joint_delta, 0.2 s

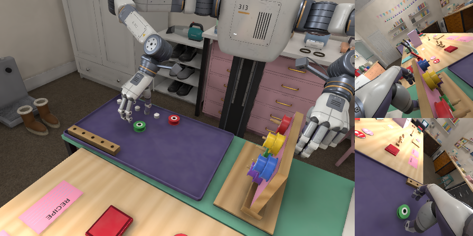R joints 93 53 -108 113 47 -71 90, 564 -243 69, 0 0 -100, 95 -31 0, 62, tips 15 8 125, 24 85 125, 6 85 125, -10 40 66, -21 39 60. L joints 110 63 -120 119 40 -43 81, 587 237 162, 28 -16 -95, -96 4 -29, 46, tips 15 -16 124, 24 -78 126, 7 -77 125, -10 -40 66, -21 -39 59. Torso joints 645. Base. Camera 1086 122 535, -73 -31 -60, -43 90 6

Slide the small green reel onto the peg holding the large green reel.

R485496497494485507509492t500504500i500495500m500495500r500500500l500500500 L500499500500500500500499t500501500i501501499m500500500r500500500l500500499 B500500500
